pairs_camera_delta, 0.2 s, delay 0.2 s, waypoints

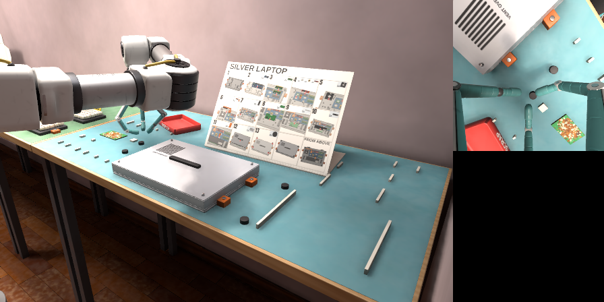R -280 -43 1111, 1 93 37, -95 -12 30, 30, tips 0 -21 167, 18 11 168, -19 11 168. Base. Camera 418, -1 -92 -39

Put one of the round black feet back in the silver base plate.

position x=-13 y=+24 z=+31 rotation rx=+0.7 ry=+1.9 rz=+0.8 grip=+1 thumb thumb_x=+0 thumb_y=+0 thumb_z=+0 index index_x=+0 index_y=+0 index_z=+0 middle middle_x=+0 middle_y=+1 middle_z=+0 | base forward=+0 left=+0 turn_left=+0.0
